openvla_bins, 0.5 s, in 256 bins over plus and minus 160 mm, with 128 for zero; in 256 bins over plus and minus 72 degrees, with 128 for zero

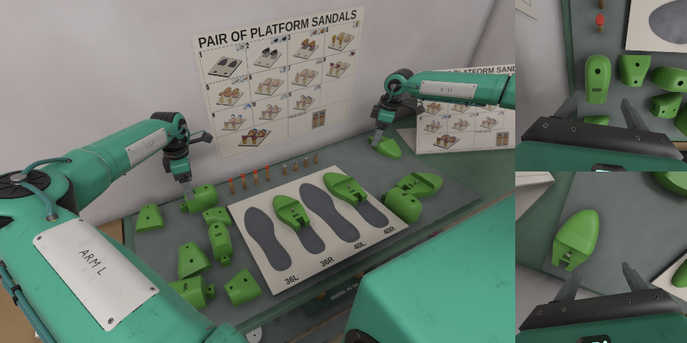R 436 -128 951, -6 74 67, -40 60 -69, 78. L -209 46 783, 9 78 62, 29 58 -76, 78. Base. Camera 614, -8 -78 -62

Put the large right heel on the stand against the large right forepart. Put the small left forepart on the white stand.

157 91 171 136 176 171 181 121 134 136 128 124 125 180 128 128 128
